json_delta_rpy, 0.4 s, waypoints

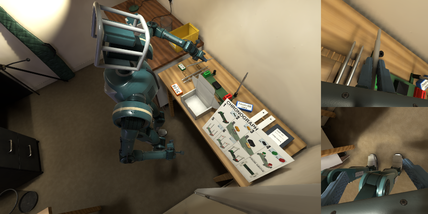R 203 -210 625, 12 43 -90, 12 -90 -41, 104. L 499 385 963, 66 3 -75, 54 -71 44, 10. Base. Camera 260 -511 1896, -11 47 -87, 99 -1 -13

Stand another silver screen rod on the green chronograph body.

{"left": {"position": {"x": 47.4, "y": -32.5, "z": 65.1}, "rotation": {"roll": -28.3, "pitch": 3.1, "yaw": 4.8}, "grip": 0.00}, "base": {"forward": 0.2, "left": 0.0, "turn_left": 0.0}}
